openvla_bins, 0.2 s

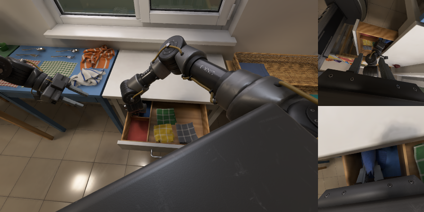R -134 27 807, -9 18 98, 99 8 8, 15. L -325 -26 547, 70 42 57, 6 -84 54, 46. Base. Head -26 57. Camera 1404, 0 -54 -84

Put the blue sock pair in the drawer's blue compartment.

127 130 130 128 127 128 30 128 128 128 128 128 128 107 128 128 128 128 128
